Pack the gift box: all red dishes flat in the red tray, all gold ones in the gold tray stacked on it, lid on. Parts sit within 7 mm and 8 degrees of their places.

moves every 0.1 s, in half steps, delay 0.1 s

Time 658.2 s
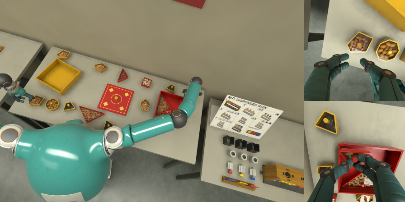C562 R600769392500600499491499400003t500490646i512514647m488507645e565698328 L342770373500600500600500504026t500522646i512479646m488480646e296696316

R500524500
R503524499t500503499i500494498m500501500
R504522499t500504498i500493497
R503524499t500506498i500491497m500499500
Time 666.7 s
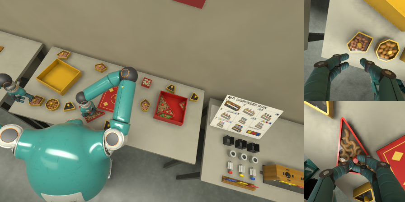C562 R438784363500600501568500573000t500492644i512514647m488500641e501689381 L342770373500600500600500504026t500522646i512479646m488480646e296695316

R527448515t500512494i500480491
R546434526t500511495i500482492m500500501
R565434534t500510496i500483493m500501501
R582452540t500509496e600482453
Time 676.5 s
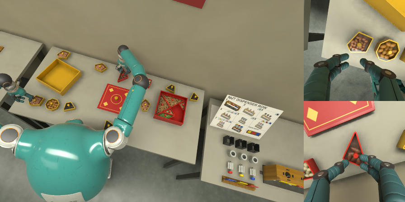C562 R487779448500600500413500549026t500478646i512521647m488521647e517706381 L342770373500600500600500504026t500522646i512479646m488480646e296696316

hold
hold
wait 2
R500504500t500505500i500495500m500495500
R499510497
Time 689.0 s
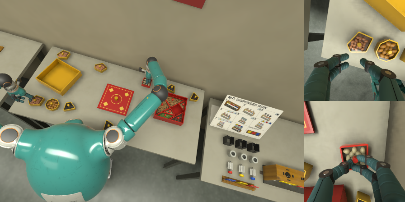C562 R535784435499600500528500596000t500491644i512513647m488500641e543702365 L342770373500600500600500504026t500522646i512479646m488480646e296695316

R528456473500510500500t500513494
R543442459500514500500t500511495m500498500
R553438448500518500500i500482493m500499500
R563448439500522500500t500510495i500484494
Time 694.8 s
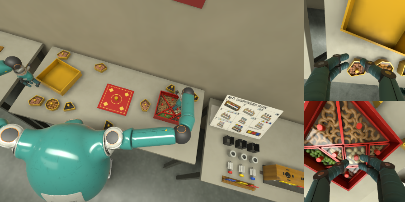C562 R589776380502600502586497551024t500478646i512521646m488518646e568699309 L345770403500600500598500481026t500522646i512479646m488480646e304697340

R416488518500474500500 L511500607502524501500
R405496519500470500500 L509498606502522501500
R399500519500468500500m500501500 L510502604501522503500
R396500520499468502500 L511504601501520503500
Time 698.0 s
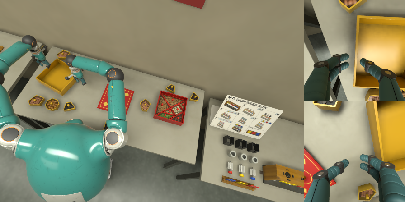C562 R411774417500600500421500562026t500478646i512521646m488521646e477702384 L350775444500600500588500453026t500522646i512479646m488480646e332708372

R416498518500474500500
R434502514500480500500
R461506510502488501500
R481508506502494501500
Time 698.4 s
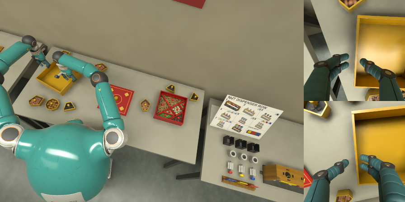C562 R397774419500600500413501549026t500478646i512521646m488521646e462707381 L350775444500600500588500453026t500522646i512479646m488480646e332708372

R494506504
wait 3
R500500500
hold
hold
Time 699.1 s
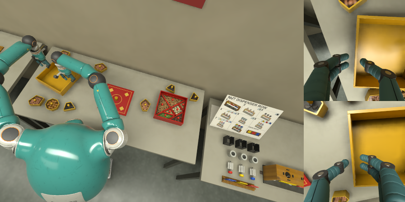C562 R396775420500600500412500548026t500478646i512521646m488521646e458709380 L350775444500600500588500453026t500522646i512479646m488480646e332708372

R501504496t500505500i500495500m500496500 L501504498t500495500i500504500m500504500
R500508494499498502500 L501510496498500499500
R502518494t500505500m500496500 L500520494t500495500i500504500m500505500
R502524494502498501500t500505500i500495500m500496500 L502528494499498497500t500495500i500504500m500505500
R501530496t500505500i500495500m500496500e504506501 L501532496t500495500i500504500m500505500
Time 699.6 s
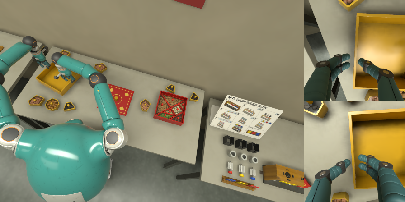C562 R396777419499600500412499547018t500482646i512517646m488517646e459709381 L350777443500600499588499453017t500517646i512483646m488483646e332709372

R499530497t500505500i500495500m500496500e501510498 L501530498t500495500i500504500m500505500
R499524497t500505500i500495500m500495500e498512499 L501526498t500495500i500504500m500505500
R500516500499500502500t500503500i500495500m500495500e500508500 L500518500t500495500i500504500m500505500
Rt500500499i500495500m500495500 Lt500495500i500504500m500505500
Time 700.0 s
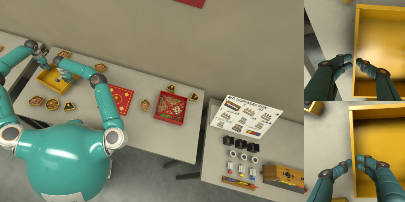C562 R396783418500600501412499547006t500488646i512511647m488512646e460712381 L351783443501600499589499454005t500511646i512488646m488489647e331712372

R500502500t500499500i500495500m500495500 Lt500500499i500504500m500500499
Ri500500499m500495500 Lt500500499i500505500m500500499
Rt500506498i500496498m500497499 Lt500488494i500507497m500510496
Rt500518491i500488494m500489494 L500502500t500476488i500514493m500518493
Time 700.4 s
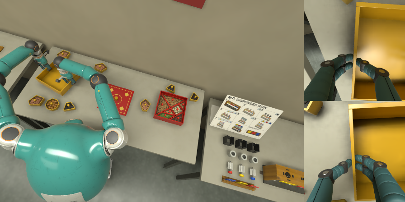C562 R396784418499600501412499547004t500487646i512508647m488508647e460712381 L350784443501600499589499454003t500511646i512491647m488490646e332712372

Rt500527484i500480490m500482489 Lt500469481i500520488m500523488
Rt500528482i500477488m500479488 Lm500523488
Rt500527483 Lt500471482i500520489
R500494500t500527484 L500496500
R502488501 L503488499
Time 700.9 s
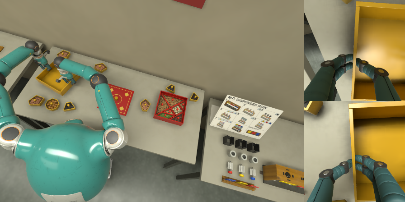C562 R396784418499600501412499547000t500490644i512507646m488507646e460712381 L351784443501600499589499454000t500508645i512491646m488491646e332712372

R513470500 L511470497500498500500
R527450496500498500500 L523450495
R548434495500494500500 L544432487500496500500
R568430493498492499500 L561428480500492500500e509452499
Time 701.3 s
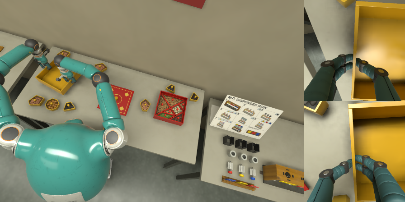C562 R398778418499600501411498546000t500490644i512507646m488507646e464708382 L353779442501600499589499454000t500508645i512491646m488491646e332709372

R587440491498492499500e594446510 L579436478500492500500e516454501
R597456488498492499500e599454506 L589454475500490500500e522468505
R601474489498490499500e601470500 L594472472501490498500e524478510
R601488489498490499500e601482495 L594488472499490497500e528484511
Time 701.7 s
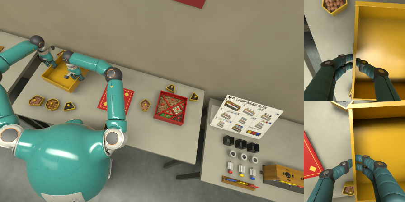C562 R418765416499600501408498540000t500490644i512507646m488507646e489696384 L371765436501600499592499461000t500508645i512491646m488491646e336699372

R601498487499490497500e598488490 L595498473498490499500
R601500489499490497500e594492485 L596498471500490500500
R601498489498490499500e591494480 L596496471501490498500
R599498488498490499500e589496475 L594498472501490498500
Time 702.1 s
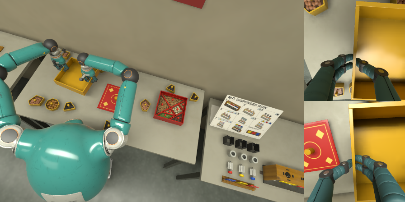C562 R438764414499600501406499534000t500490644i512507646m488507646e505694382 L389764431500600499594499467000t500508645i512491646m488491646e342697374

R599500488498490499500e588500470 L596502471498490499500
R598498490500490500500e583498464 L594498472498490499500
R599498488500490500500e581498459 L596496471501490498500t500472483i500521489m500524487
R599498488499490497500e576498456 L594496470501490498500
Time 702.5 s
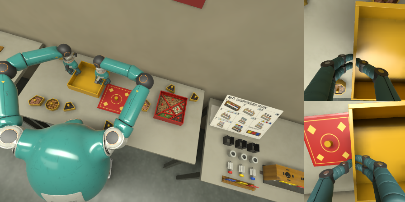C562 R459764412499600500404498526000t500490644i512507646m488507646e524694375 L409765425501600499597499474000t500508645i512491646m488491646e353696378

R599500488499490497500e570500454 L595500468499490497500
R596498490500490500500 L595496473501490498500
R596500490498490499500 L596500471500490500500
R595498492498490499500 L595496473501490498500
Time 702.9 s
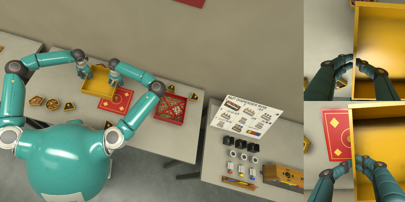C562 R483764409499600500402499518000t500490644i512507646m488507646e544694361 L432765418501600499598499482000t500508645i512491646m488491646e371695380

R592498490500490500500 L592498471501490498500
R585498490500492500500 L585498473501490498500
R570498494500492500500e531498458 L570498479500492500500
R550498495 L551498485
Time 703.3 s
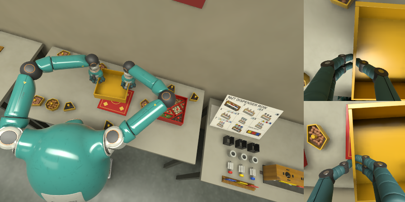C562 R503764407499600500401499511000t500490644i512507646m488507646e554695350 L452764412501600500599499490000t500508645i512491646m488491646e386696379

R528498499501498498500 L528498490501498498500
R511498499501498498500 L512498496
R502498501 L504498499
hold
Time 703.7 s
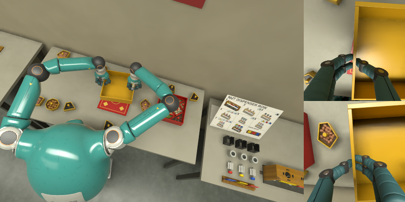C562 R509764406499600500400499509000t500490644i512507646m488507646e555695348 L457764410501600500600499491000t500508645i512491646m488491646e389697379

hold
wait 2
B500499500
B499497499
B499493498
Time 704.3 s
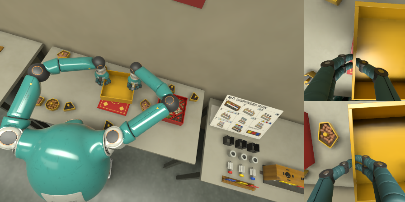C562 R509764406499600500400499509000t500490645i512507646m488507646e555695348 L457764410502600500600498491000t500508645i512491646m488491646e389697379

B498488497
B497484497
B497481496
Lt500473484m500525486 B497478495
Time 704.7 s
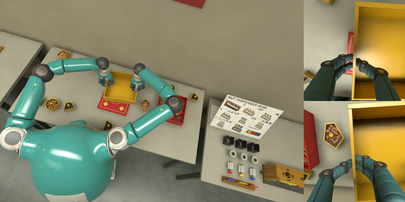C562 R517764404499600500400499510000t500490645i512507646m488507646e563695346 L465764409502600500600498490000t500508645i512491646m488491646e397697378

B496475494
B495472493
B494469492
B494467492
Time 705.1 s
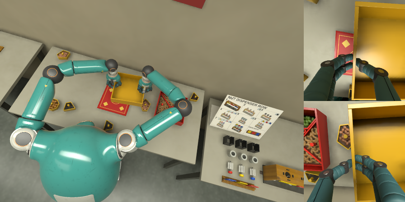C562 R531764401499600500401499512000t500490645i512507646m488507646e576695341 L480764407502600500599498488000t500508645i512491646m488491646e411697377

B494465492
B494464492
B494462491
B493461491
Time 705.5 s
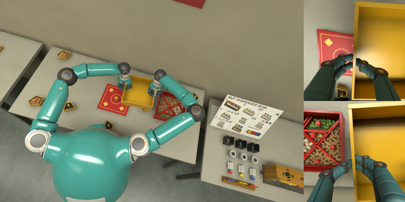C562 R547764397499600500401499514000t500490645i512507646m488507646e588695337 L496764404502600500599498486000t500508645i512491646m488491646e424697376

B493462491
B493462491
B493462491
B494463491
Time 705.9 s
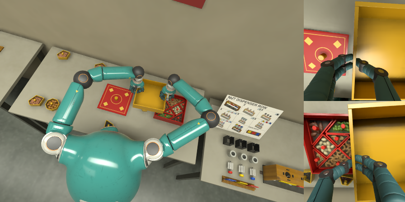C562 R569764390499600500401499517000t500490645i512507646m488507646e611695328 L518764398501600500599498483000t500508645i512491646m488491646e448697373

B494464491
B494465492
B494467493
B495470493
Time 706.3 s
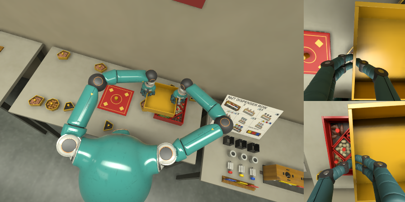C562 R585764385499600500402499519000t500490645i512507646m488507646e623695323 L534764395501600500598499481000t500508645i512491646m488491646e461697371

B495473493
B496476494
B497479495
B497482496
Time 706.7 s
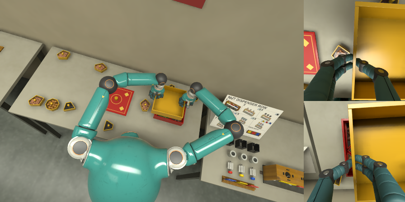C562 R599764380499600501402499521000t500490645i512507646m488507646e636695317 L548764391501600500598499479000t500508645i512491646m488491646e475697369

B497485497
B498489498
B499493498
hold
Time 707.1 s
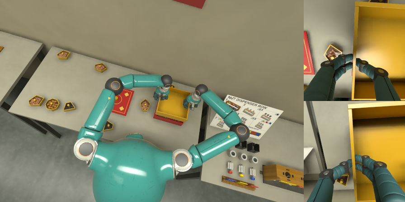C562 R605764378499600501402499522000t500490645i512507646m488507646e643695314 L555764389501600500598499478000t500508645i512491646m488491646e483697367

hold
hold
hold
Lt500474484m500526485
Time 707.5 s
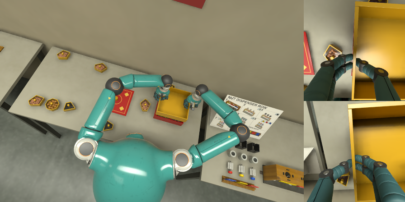C562 R605764378499600500403499522000t500490645i512507646m488507646e643695314 L555764389501600500598498478000t500508645i512491646m488491646e483697367

hold
hold
hold
R498500499498502499500 L500500500
R499504497 L499504502498502499500
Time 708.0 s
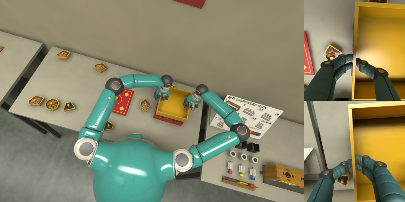C562 R605764378499600500403499522000t500490645i512507646m488507646e643695314 L555764389501600500598498478000t500508645i512491646m488492646e483697367

R499510497498502499500 L501512503
R501516498498502499500 L501516503498502499500
R500518500 L500518500
R500518500 L500518500
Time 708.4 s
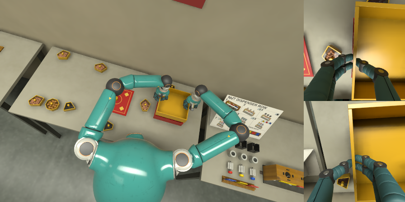C562 R605768378499600499403500524000t500490645i512507646m488507646e643696315 L555768389502600498597498476000t500508645i512491646m488492646e484699368

R499516497 L500516500
R499514497 L500514500
R500510500 L500510500
R500510500 L501508498
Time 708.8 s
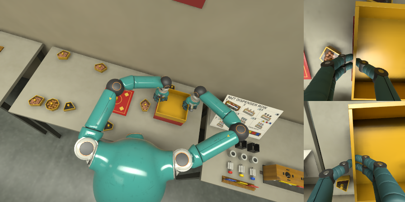C562 R605770378499600499403500524000t500490644i512507646m488507646e643697315 L555771389502600498597498476000t500508645i512491646m488492646e484701368

R502512501 L500506500
R502514501
L502504501
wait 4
R502508501
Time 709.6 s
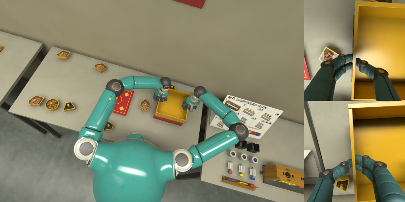C562 R605770378500600499403500524000t500490644i512507646m488507645e643697315 L555772389502600498597498476000t500508645i512491646m488492646e484701368

R500504500 L500502500
R498502499 L498502499
L497502501
R496504501 L496502501
hold
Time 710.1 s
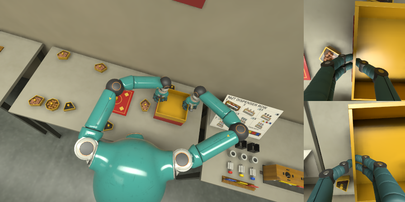C562 R605770378500600499403500524000t500490644i512507646m488507645e643697316 L555771389502600498597498476000t500508645i512491646m488492646e483701368

R496506501 L496502501
R497506501 L497504501
hold
R500502500 Lt500474485m500526484
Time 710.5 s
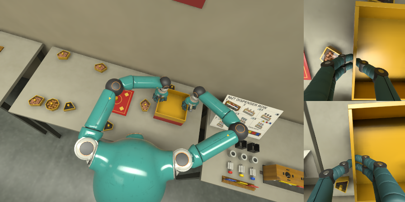C562 R604771378500600499403500524000t500490645i512507646m488507645e643697316 L554771390502600498597498476000t500508645i512491646m488492646e483701368

hold
L500504500
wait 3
Rt500514493i500489495m500489495 Lt500486493i500511495m500514493
Rt500499500i500499500m500499500 Lt500501500i500501500m500501500
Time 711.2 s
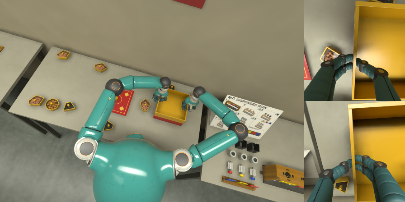C562 R604771378499600499403500524000t500490645i512507646m488507646e643698316 L554771390502600498597498476000t500508645i512491646m488492646e483701368

Rt500499500i500501500m500501500 Lt500501500i500499500m500499500
Rt500498500i500503500m500503500 Lt500502500i500497500m500497500
Rt500498500i500504500m500504500 L500502500t500503500i500496500m500496500
Rt500492500i500510500m500509500 Lt500509500i500492500m500492500
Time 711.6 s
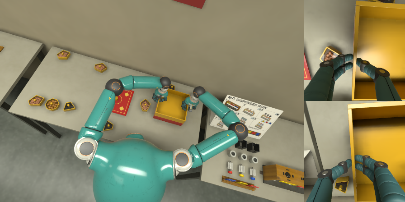C562 R604771378500600499403500524005t500487645i512509646m488509646e643698316 L554772390502600498597498476005t500511646i512489646m488489646e483701368

Rt500490500i500511500m500510500 L500494500t500511499i500491500m500491500
R500498500t500493500 L500486500t500508500
R500492500m500505500 L500472500
R500486500m500503501 L497458501
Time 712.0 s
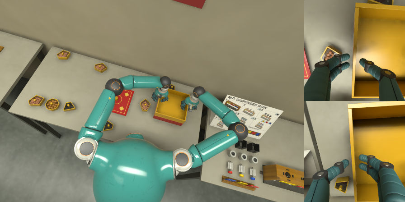C562 R604771378500600499403500524024t500478645i512520646m488519646e643698316 L554770389502600498597498476024t500521645i512480646m488481646e483700368

R497470501 L493454502
R495452503 L487458500
R484444503 L472474497500502500500
R467448504 L453490497
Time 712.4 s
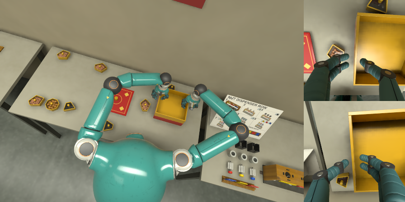C562 R603762378500600499403500524026t500478645i512521646m488521647e643695316 L551760389502600499597498476025t500522646i512479646m488480646e479695368

R442464508500502500500e476480528 L431498498499502502500
R425480511e467482544 L417500498497504501500
R410492512e461488554 L408500497498504499500
R401500513500502500500e455492561 L403502495500504500500
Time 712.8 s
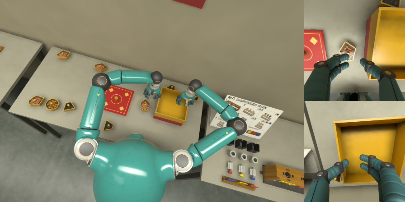C562 R591756380500600499403500525026t500478645i512521646m488521647e639692321 L537760389502600498596498474025t500522646i512479646m488480646e467692370

R398498515 L403498495
R401504513500502500500 L403502495499502502500
R399504513500502500500 L404500498499504502500e411492483
R400506515 L404500496e413492477
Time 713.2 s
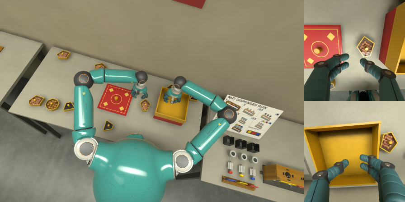C562 R569757383500600499403500526026t500478645i512521646m488521647e628691334 L515760388501600499596498472025t500522646i512479646m488480646e446691369

R398516515502502501500 L403498495500504500500e415492472
R401530513 L403500495
R405546513e424518551 L402500497499504502500
R412558511500502500500e424522546 L404500498499504502500
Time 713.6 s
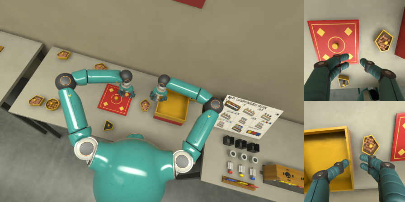C562 R547761386500600500404500527026t500478645i512521646m488521647e612691347 L494760387502600499595498469025t500522646i512479646m488480646e427689363

R430564508 L404500498499504502500
R449564506 L403500495
R472552503 L404498496500504500500
R487542500 L406498496e439502444
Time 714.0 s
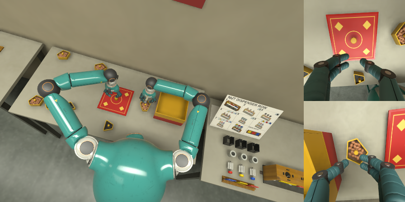C562 R533775388500600499404500528026t500478645i512521646m488521647e599698355 L473760387501600499594498467025t500522646i512479646m488480646e410691354

R496526501 L404500496499504502500
R500514500 L403500495501504503500
L402502497
L404500498499502502500
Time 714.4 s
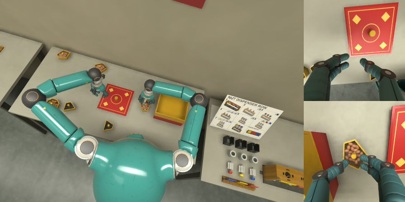C562 R532780388500600499404500528026t500478645i512521646m488521647e597701357 L450760386501600499593499464025t500522646i512479646m488480646e393693337

L404500496499504502500
L404500496
L402500497500504500500
L400500496499504502500
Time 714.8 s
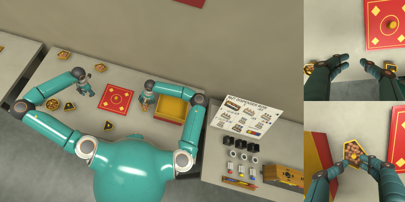C562 R532780388500600500404500528026t500478645i512521646m488521647e597701357 L432760385501600499592499462025t500522646i512479646m488480646e387694328

L403500495499504502500
L404498496501504503500
L402498497
L402500497499502502500
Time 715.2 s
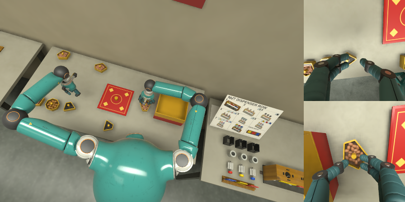C562 R532780388500600500404500528026t500478645i512521646m488521647e597701357 L410760384501600499591499459025t500522646i512479646m488480646e382696317

L403500495499504502500
L404500496
L403500495502504501500
L403504495499504502500
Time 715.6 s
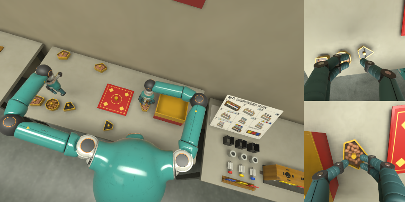C562 R532780388500600500404500528026t500478645i512521646m488521647e597701357 L390760383501600499590499457025t500522646i512479646m488480646e380696311

L403512495499504502500
L404524498
L404538496499504502500
L403552495499504502500
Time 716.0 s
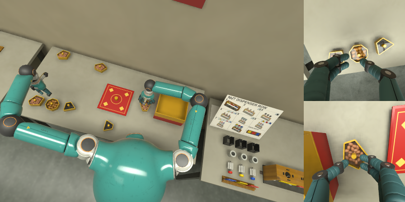C562 R532780388500600500404500528026t500478645i512521646m488521647e597701357 L368763383501600499589499455025t500522646i512479646m488480646e380697310

L409558495502504501500
L415558495
L430550496499502502500e508514539
L448538498499502502500e508512534
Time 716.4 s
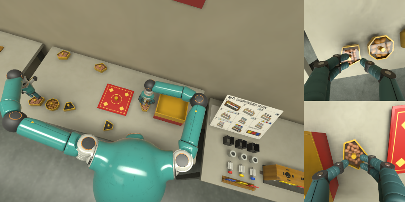C562 R532780388500600500404500528026t500478645i512521646m488521647e597701357 L349775382501600499588499453025t500522646i512479646m488480646e381700315

L472520501e504508518
L486512497e501506511
L494504498e501500503
hold
